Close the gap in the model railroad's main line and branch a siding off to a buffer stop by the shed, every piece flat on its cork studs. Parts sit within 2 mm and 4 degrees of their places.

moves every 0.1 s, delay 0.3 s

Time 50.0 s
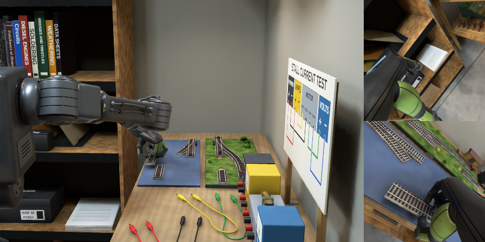C514 R474623606500600500600500496016t517525607i518567608m507544568r490540561l479540555e481566537 L360602580500600499456499410096t515512623i521394624m504394625r488393622l472396602e300602527

R558479487501500500500m500500497r500501498l500501498
R562484487502500500500
R563497486502501500500m500501498r499501498
R562510486502501500500
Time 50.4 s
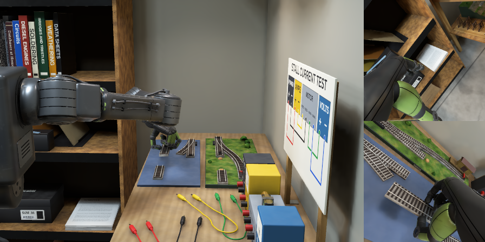C514 R488614603500600501600500495016t517525607i517567608m507544565r490541558l479540553e488561531 L360602580500600499456499410096t515512623i521394624m504394625r488393622l472396602e300602527

R558518487r499501499l500501499
R550519489502500499500
R535515492
R521509494
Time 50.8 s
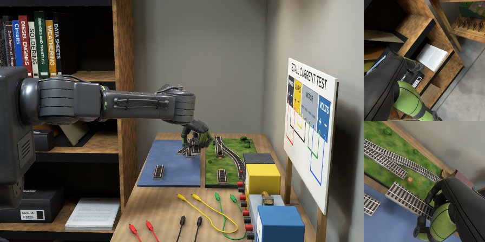C514 R516613597500600503600501494016t517525607i517567608m507545563r490542556l479541551e497558520 L360602580499600499456499410096t515512623i521394624m504394625r488393622l472396602e300602527

R509504497
hold
hold
hold
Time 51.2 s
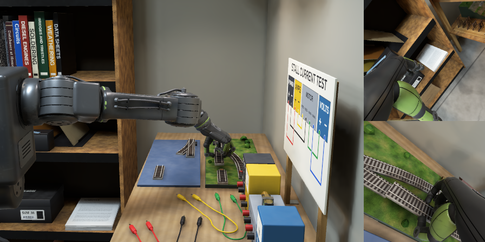C514 R534621593500600505600500494016t517525607i517567608m507545563r490542556l478542551e499559516 L360602580499600499456499410096t515512623i521394624m504394625r488393622l472396602e300602527

R500502499502500500500
R501505499503500501500
R500505499
R499504498
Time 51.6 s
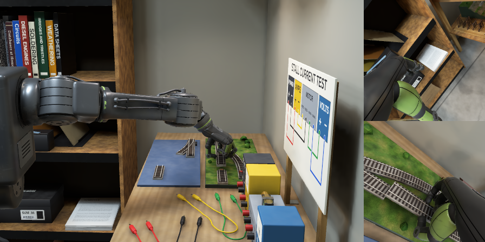C514 R534621594500600505600500494016t517525607i517567608m507545563r490542556l478542551e499559516 L360602580499600499456499410096t515512623i521394624m504394625r488393622l472396602e300602527

R499502497
R499500496
R499501497499499500500
R499502499497499500500
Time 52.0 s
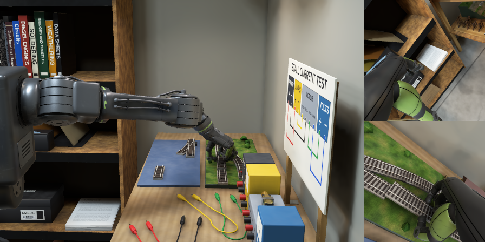C514 R534624593499600507600501494016t517525607i517567608m507545563r490542556l478542551e499560515 L360602580499600499456499410096t515512623i521394624m504394625r488393622l472396602e300602527

R499503499497500500500
R499502499498501500500
R499502499498500500500
R499501499
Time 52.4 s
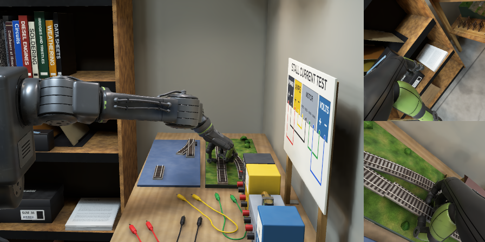C514 R534625593499600504600501495016t517525607i517567608m507545563r490542556l478542551e498560517 L360602580499600499456499410096t515512623i521394624m504394625r488393622l472396602e300602527

hold
hold
Rt500502499i501497499
Rt500500501i500499500
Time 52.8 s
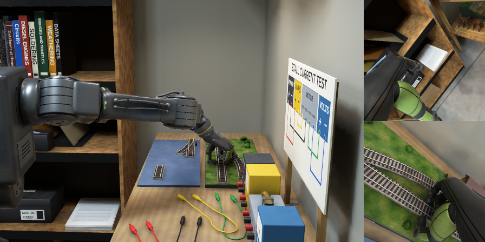C514 R534626593499600502600501495016t517525606i517568608m507545563r490542556l478542551e497561518 L360602580500600499456499410096t515512623i521394624m504394625r488393622l472396602e300602527

Rt500498500i500502500
R499500499t499495501i499504500
Rt499495500i499505500
hold
Ri499504501
hold
R500497499i499503501
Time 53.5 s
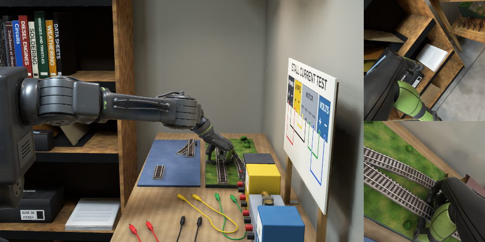C514 R534627593499600502600501495022t517521607i517571607m507545563r490542556l478542551e497561518 L360602580499600499456499410096t515512623i521394624m504394625r488393622l472396602e300602527

R500493499i499503501
R499488499
R498485499t500501500m500499505r500498503l500499501
R496481495i500499500m500498507r500498506l500498505
R492478490m500499509l500498504
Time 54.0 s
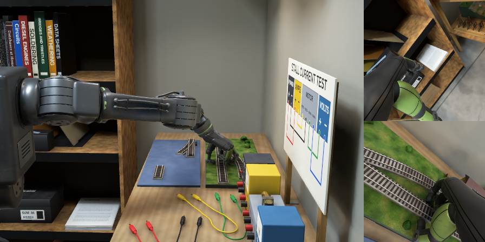C514 R534625593499600502600501495025t517520607i516575608m507545563r490542556l478542551e498560517 L360602580499600499456499410096t515512623i521394624m504394625r488393622l472396602e300602527

R487476481l501499506
R480476472i500499499m500501504r500500502
R474476464m500500502r500500502l501500504
R470477460m500500502r500500502
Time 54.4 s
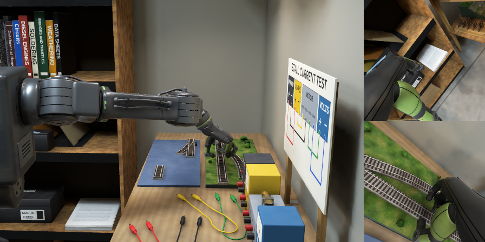C514 R533618591499600503600501495023t517520607i516574608m507543569r490540561l478540554e500558514 L360602580499600499456499410096t515512623i521394624m504394625r488393622l472396602e300602527

R471477461r500500502
R473478464r500500502
R479484471
R486492480
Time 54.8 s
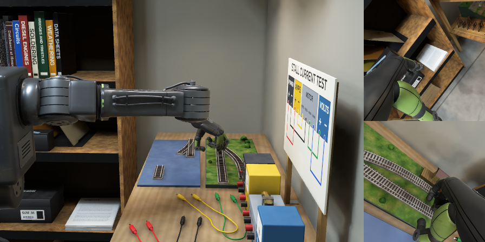C514 R522608577500600503600500495022t517521607i517573607m507543574r490540564l479539559e505551500 L360602580499600499456499410096t515512623i521394624m504394625r488393622l472396602e300602527

R491498489
hold
hold
R499498499
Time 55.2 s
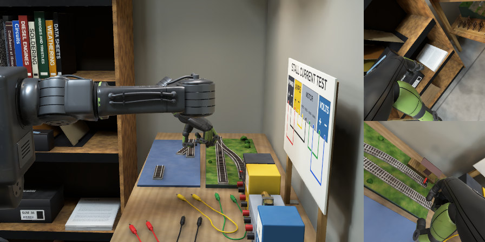C514 R513602565500600503600501495022t517521607i517573607m507543574r490540565l479539559e507546490 L360602580499600499456499410096t515512623i521394624m504394625r488393622l472396602e300602527

hold
hold
hold
R500498499
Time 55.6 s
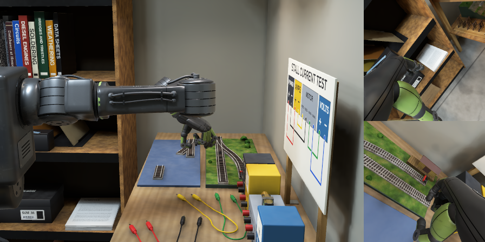C514 R512602564499600502600501495022t517521607i517573607m507543574r490540565l479539559e507546490 L360602580499600499456499410096t515512623i521394624m504394625r488393622l472396602e300602527

hold
hold
hold
hold
hold
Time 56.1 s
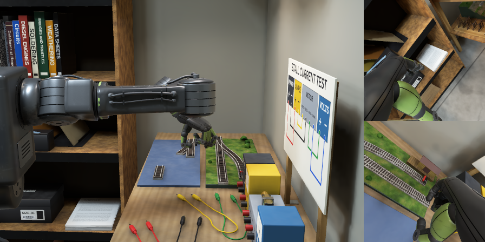C514 R513602564499600502600501495022t517521607i517573607m507543574r490540565l479539559e507546490 L360602580499600499456499410096t515512623i521394624m504394625r488393622l472396602e300602527

hold
hold
hold
hold
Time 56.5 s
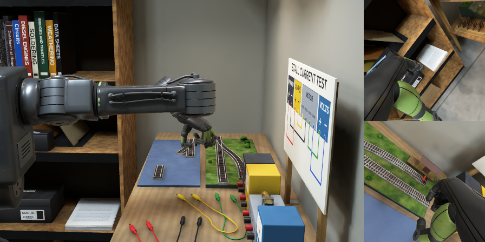C514 R513602564499600502600501495022t517521607i517573607m507543574r490540565l479539559e507546490 L360602580499600499456499410096t515512623i521394624m504394625r488393622l472396602e300602527

hold
hold
hold
hold
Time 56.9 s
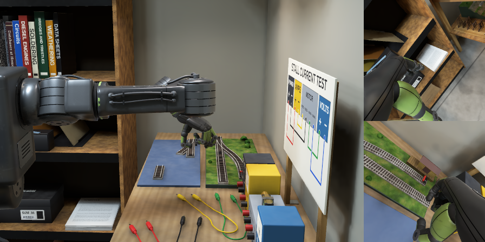C514 R513602564499600502600501495022t517521607i517573607m507543574r490540565l479539559e507546490 L360602580499600499456499410096t515512623i521394624m504394625r488393622l472396602e300602527

done
